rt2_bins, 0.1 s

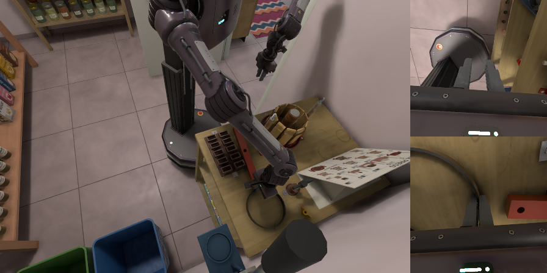R 587 -277 777, 0 0 -100, -84 54 0, 2. L 280 213 895, 0 0 -100, 86 -50 0, 22. Base. Camera 481 -614 1618, -25 42 -87, 79 61 6

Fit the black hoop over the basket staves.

0 128 128 132 128 128 128 255 128 128 128 128 128 128 204 128 128 128
